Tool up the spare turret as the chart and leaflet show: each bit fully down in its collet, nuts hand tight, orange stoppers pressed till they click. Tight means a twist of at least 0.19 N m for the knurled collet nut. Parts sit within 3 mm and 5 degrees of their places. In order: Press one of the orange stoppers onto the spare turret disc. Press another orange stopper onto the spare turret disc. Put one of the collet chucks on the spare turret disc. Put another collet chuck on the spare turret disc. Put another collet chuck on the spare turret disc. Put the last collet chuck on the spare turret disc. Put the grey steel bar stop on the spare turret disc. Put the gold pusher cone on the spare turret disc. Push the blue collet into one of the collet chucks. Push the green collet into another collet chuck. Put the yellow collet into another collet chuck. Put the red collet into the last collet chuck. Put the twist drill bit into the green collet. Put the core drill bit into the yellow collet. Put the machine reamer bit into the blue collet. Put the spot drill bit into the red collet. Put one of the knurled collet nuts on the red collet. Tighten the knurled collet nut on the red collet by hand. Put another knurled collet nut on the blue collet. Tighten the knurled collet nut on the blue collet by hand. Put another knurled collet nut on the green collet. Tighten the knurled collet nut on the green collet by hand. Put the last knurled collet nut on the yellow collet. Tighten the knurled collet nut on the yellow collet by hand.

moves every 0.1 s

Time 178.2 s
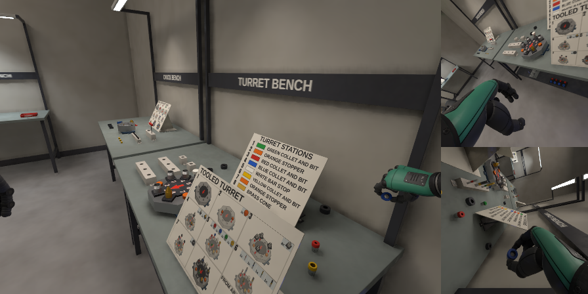C519 R620583386522576561424474559009t515531624i516565625m507545563r490542556l478541551e617562262 L397560330500600501503501400044t515483625i524424625m506424625r490459566l478461559e372541229 E499515

R500479500t502512497r500501499e495481501 L500479500e500477499
R499479500e495481502 L500479500e500477499
R500480500e495481502 L500480500e500478499
R500479500e495481502 L500479500e500478500
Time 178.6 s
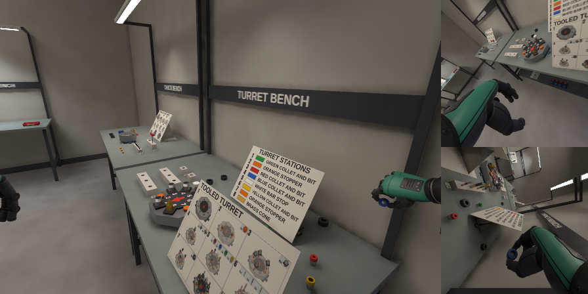C517 R620584389522576561424474559009t516531624i516565625m507545563r490543556l478541551e615563266 L397561333500600501503501400044t515483625i524424625m506424625r490459566l478461559e372540231 E499515

R500479500e495482502 L499479500e500478500
R500480500e495482502 L500480500e500478500
R499480500e495481502 L500480500e500478500
R500479500e495480502 L500478500e500478500
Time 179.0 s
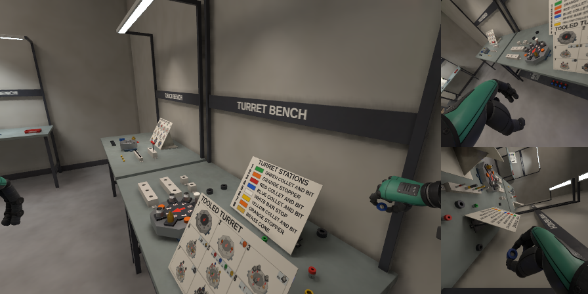C516 R620586392522576561424474559009t516531624i516565625m507545563r490543556l478541551e613567269 L397563335500600501503501400044t515483625i524424625m506424625r490459566l478461559e372542234 E499515

R500478500499500500500e495480502 L500478500e500477501
R500479500e495481502 L500479500e500478501
R500481500e495484502 L499481500e500480500
R500485500e495486501 L499485500499500500500e500481500
